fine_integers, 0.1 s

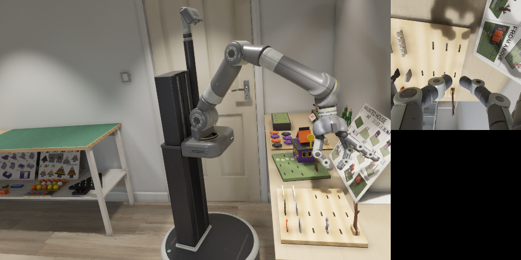R 677 -253 157, 16 -21 -96, 95 31 8, 12, tips 0 -19 175, 30 124 158, 0 17 178, -30 123 158. Base. Camera 685 -1289 649, -45 84 -31, 89 43 -12
67726,-25339,15658,17007,23273,-1179,1190,0,-1869,17548,3034,12357,15808,0,1651,17808,-3035,12325,15837,0,0,0

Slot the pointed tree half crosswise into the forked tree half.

69613,-30250,15959,16986,22867,-1505,1237,0,-1886,17545,3034,12391,15782,0,1722,17807,-3034,12507,15679,0,3,-2
